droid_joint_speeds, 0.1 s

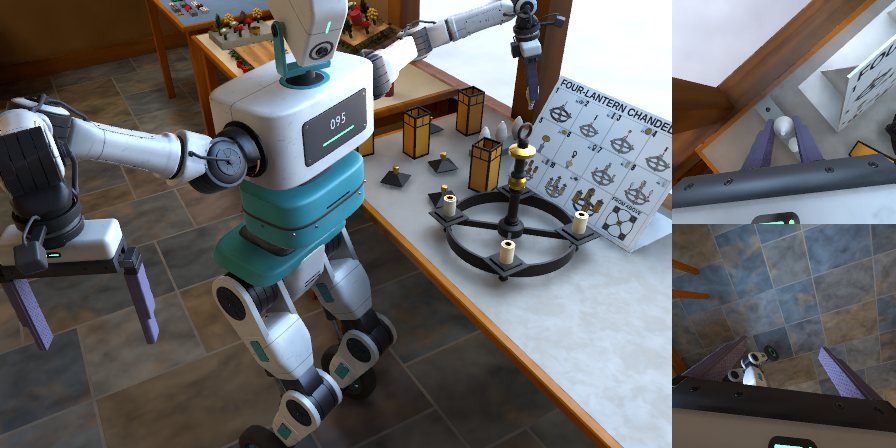R joints 30 127 -24 81 -60 105 -152, 234 -619 1145, 0 0 -100, -77 -64 0, 128. L joints 111 106 -89 73 -102 95 -2, 255 759 963, 18 13 -98, 55 -83 -1, 33. Torso joints 326. Base. Camera 836 -841 1701, -52 62 -59, 79 62 -5

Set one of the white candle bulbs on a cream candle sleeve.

[0.07, -0.02, -0.08, 0.07, -0.02, -0.05, 0.02, 0.00, 0.29, 0.22, 0.02, 1.02, 0.17, 0.41, 0.01, 0.82, 0.025, 0.000, 0.000, 0.00]
